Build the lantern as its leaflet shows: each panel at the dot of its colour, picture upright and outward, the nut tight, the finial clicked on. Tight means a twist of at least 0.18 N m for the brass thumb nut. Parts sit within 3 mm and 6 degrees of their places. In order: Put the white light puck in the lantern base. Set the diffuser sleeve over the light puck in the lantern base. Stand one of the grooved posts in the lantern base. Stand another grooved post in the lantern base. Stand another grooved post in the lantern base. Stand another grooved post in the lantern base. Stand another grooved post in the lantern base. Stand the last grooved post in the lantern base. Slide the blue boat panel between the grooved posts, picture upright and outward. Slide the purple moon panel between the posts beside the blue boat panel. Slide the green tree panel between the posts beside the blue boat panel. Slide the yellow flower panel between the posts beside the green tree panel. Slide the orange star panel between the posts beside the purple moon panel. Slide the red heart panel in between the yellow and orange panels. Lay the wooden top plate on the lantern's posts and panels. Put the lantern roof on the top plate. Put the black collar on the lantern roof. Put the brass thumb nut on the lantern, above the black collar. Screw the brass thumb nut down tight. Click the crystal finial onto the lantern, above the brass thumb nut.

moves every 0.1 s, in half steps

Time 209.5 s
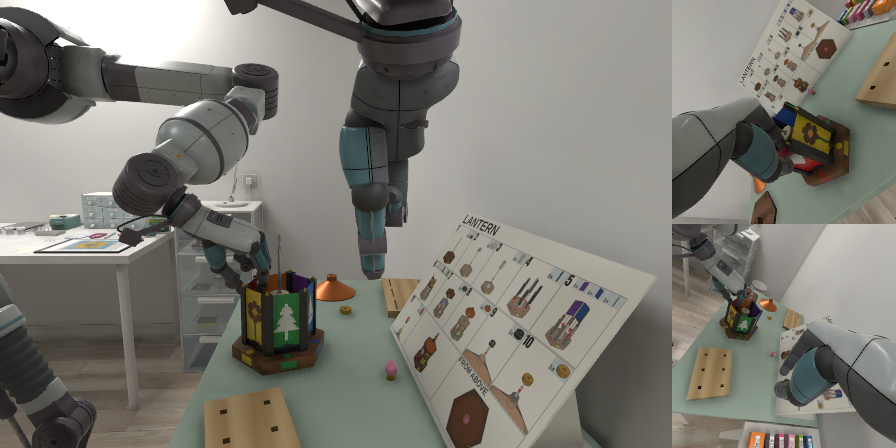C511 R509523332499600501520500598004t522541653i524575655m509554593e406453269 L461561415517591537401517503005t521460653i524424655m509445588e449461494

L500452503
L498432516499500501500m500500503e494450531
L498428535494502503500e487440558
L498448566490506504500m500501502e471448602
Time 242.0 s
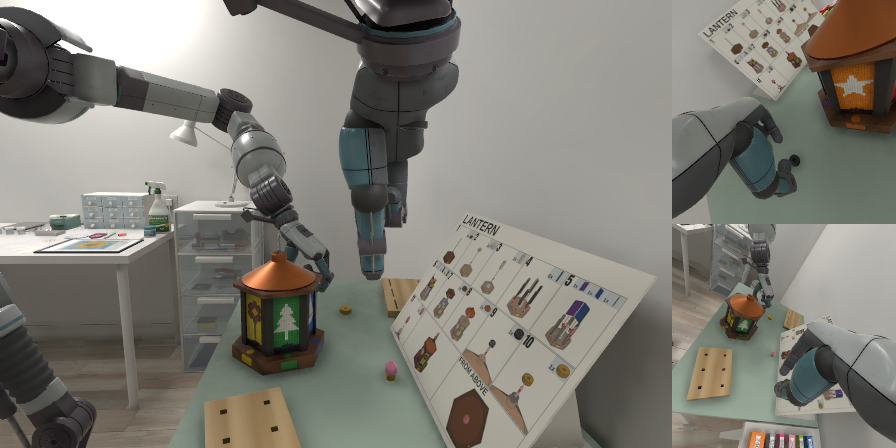C511 R509524333499600501520500598004t522541653i524575655m509554593e406453269 L484582462499600500410499543019t524469633i525414635m508445593e414466559

L500522503500500500500
hold
L501504501
hold
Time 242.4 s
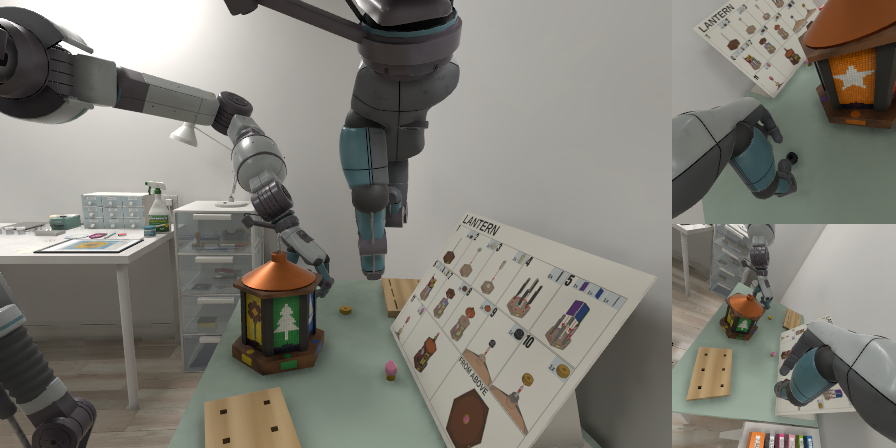C511 R509523332499600501520500598004t522541653i524575655m509554593e406453269 L484585462499600500410499543019t524469633i525414635m508445593e414468559

hold
L500520500
L500538500
L499546499
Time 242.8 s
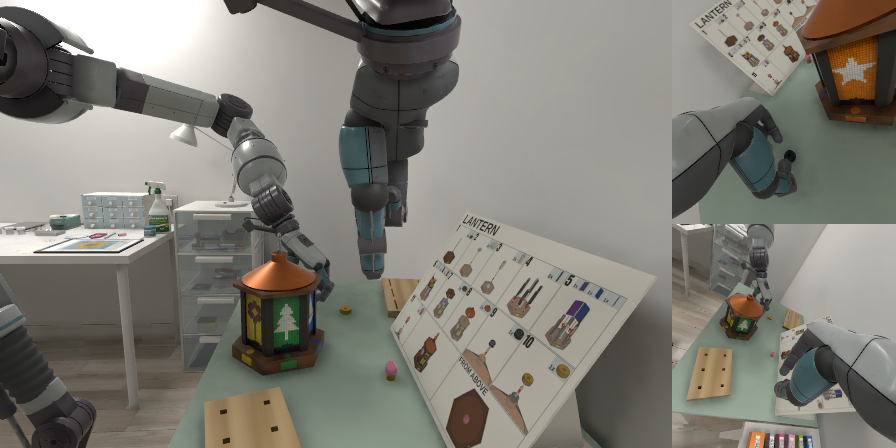C511 R509523332499600501520500598004t522541653i524575655m509554593e406453269 L484589462499600500410499543019t524469633i525414635m508445593e414471558

L501536499e504524493
L500522500e503512494
Le500504500
hold
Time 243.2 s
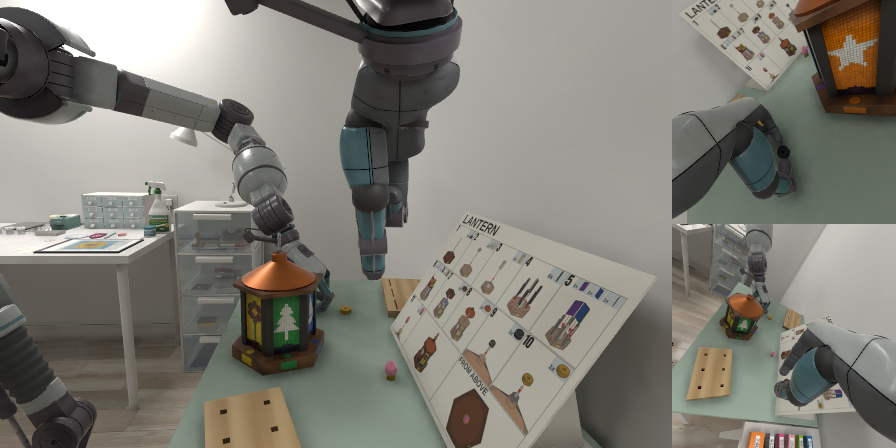C511 R509523333499600501520500598004t522541653i524575655m509554593e406453269 L484594462499600500410499543019t524469633i525414635m508445593e415474557

Lt500498500i500501500
Lt500495500i500505500
hold
Li501505500
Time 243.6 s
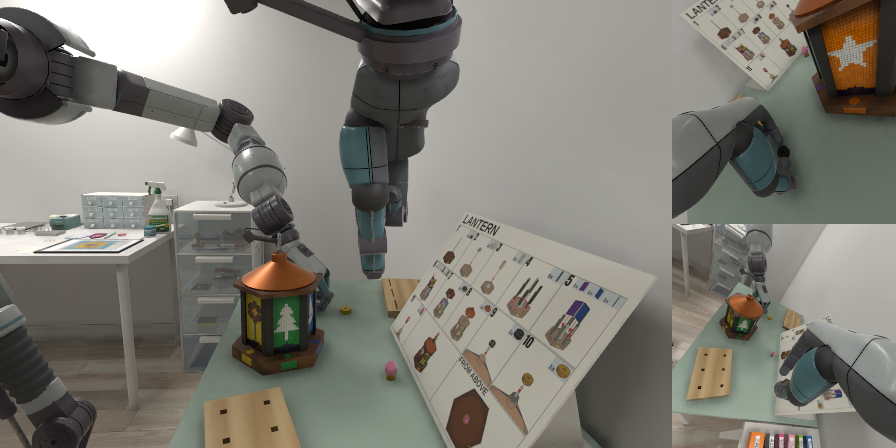C511 R509523333499600501520500598004t522541653i524575655m509554593e406453269 L484594462499600500410499543013t524466633i526418635m508445593e415474557

Li501505500
Lt500499500i501505500
Lt500498500i500505500
Lt500497500i500505500
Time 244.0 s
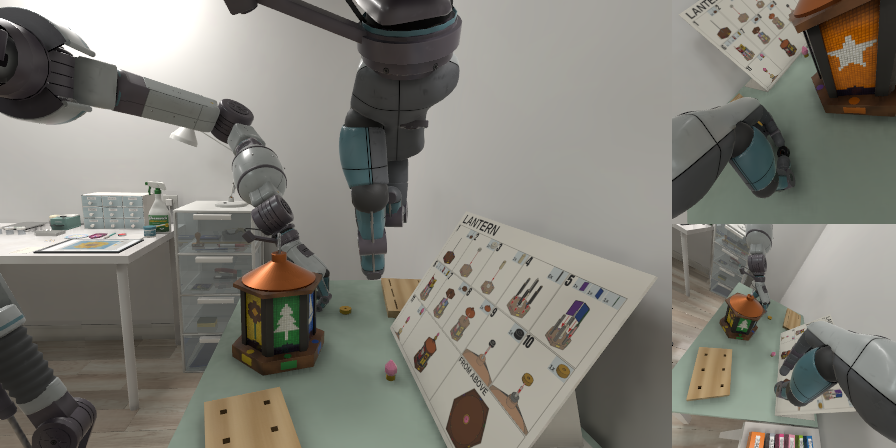C511 R509523332499600501520500598004t522541653i524575655m509554593e406453269 L484594462499600500410499543008t524463633i527424635m508445593e415474557

Lt500497500i500505500
Lt500500499i500500499
Lt500498498i500502498m500500497
Lt501497498m500501496
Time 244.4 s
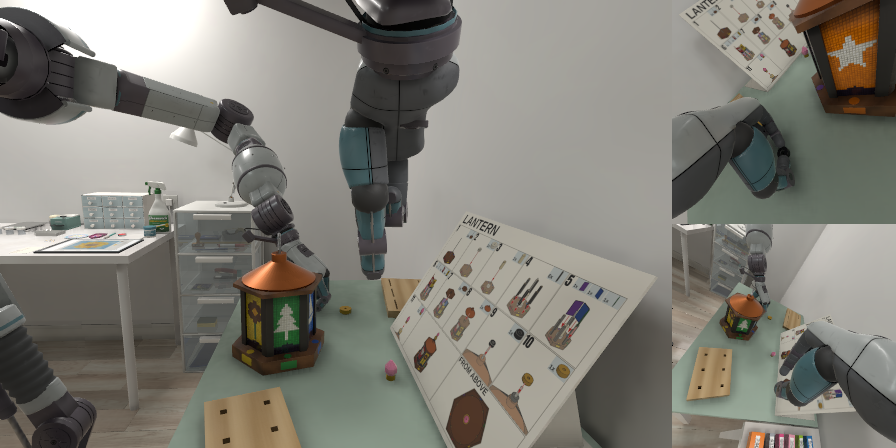C511 R509523332499600501520500598004t522541653i524575655m509554593e406453269 L484594462499600500410499543007t524463633i527426635m508445592e415474557

Lm500500496
Lt501496499i501504499m500500496
Lt500496499m500500496
Lm500500496
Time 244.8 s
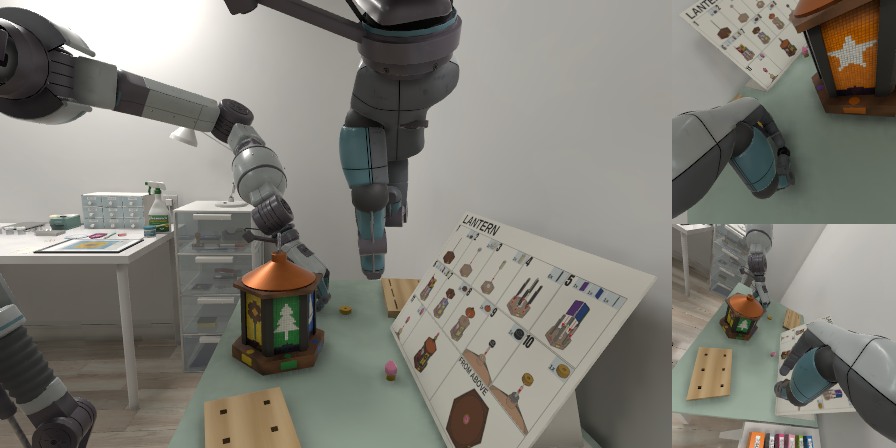C511 R509523333499600501520500598004t522541653i524575655m509554593e406453269 L484594462499600500410499543006t525462633i527426635m509445587e415474557

Li500504499m500500496
L500496500m500500496
L499474496m500500496
L499444487
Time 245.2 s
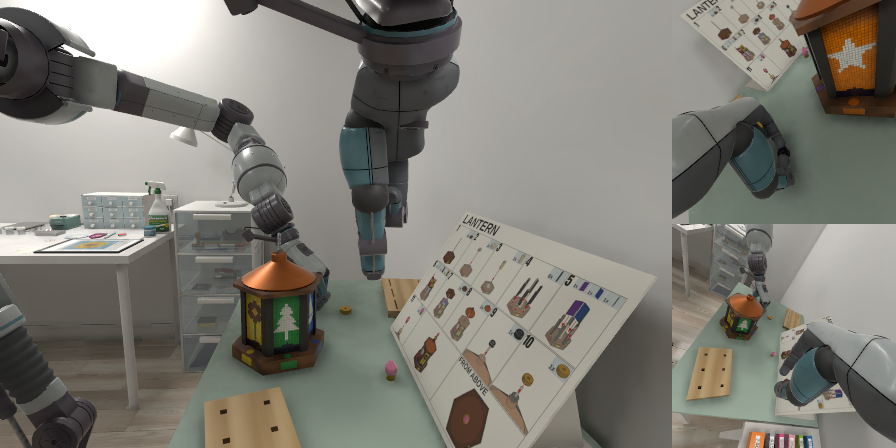C511 R509524333499600501520500598004t522541653i524575655m509554593e406453269 L484592462499600500410499543006t524462633i527427635m509445581e415473558

L496418473i501504498m500499497e507448501
L492406460e513440496
L491400450e516438490
L492398446e517440486
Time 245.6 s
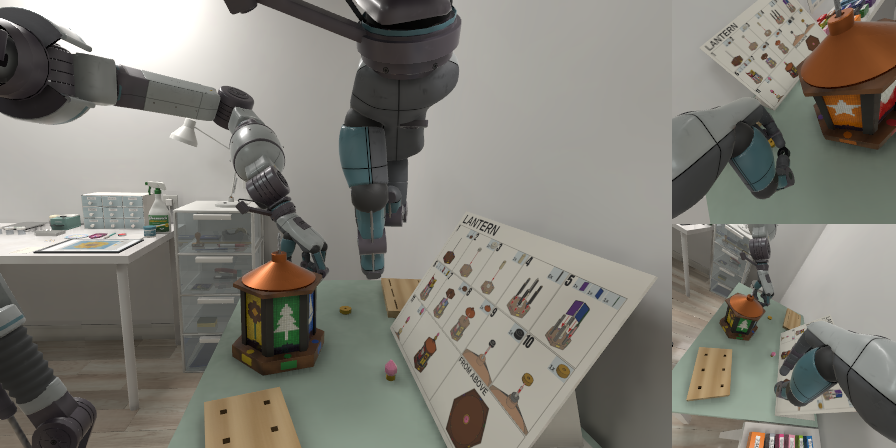C511 R509523332499600501520500598004t522541653i524575655m509554593e406453269 L482573454500600500410500543006t524462633i527427635m509444579e416462557

L492398443e520442480
L489402441e523442478
L488408433e529444469
L488414425e531448461
